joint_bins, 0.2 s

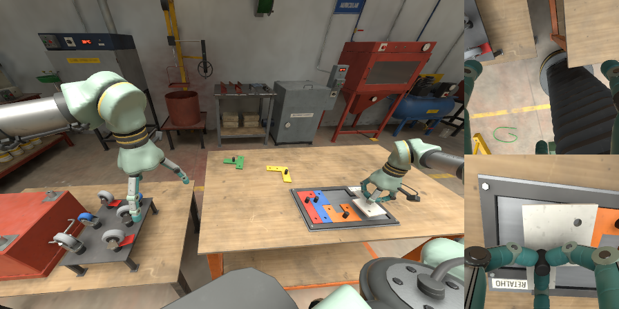R joints 62 99 -82 74 -104 89 81, 241 -723 59, -1 4 -100, 70 72 2, 10, tips 0 -13 132, 12 7 132, -11 7 132. L joints 109 19 -89 99 -109 115 -47, 451 32 262, 0 0 -100, 0 -100 0, 142, tips 0 82 147, 71 -41 147, -71 -41 147. Torso joints 411. Base. Head -24 35. Camera 105 -40 583, 74 -34 -58, -41 -91 0

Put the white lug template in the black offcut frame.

124 121 122 103 140 122 122 0 128 128 128 128 128 128 128 128 128 128 129 128 129 128 128 128 255 128 128 128 128 128 128 128 128 128 128 128 128 128 128 128
